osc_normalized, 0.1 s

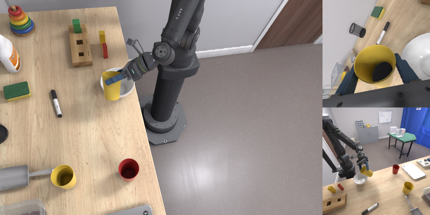R 257 -390 1077, 0 -87 -50, -73 34 -59, 72. Camera 799 -437 1867, -43 23 -88, 25 96 13

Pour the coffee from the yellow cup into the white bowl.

[-0.035, 0.011, -0.028, 0.002, -0.107, -0.050, -0.12]
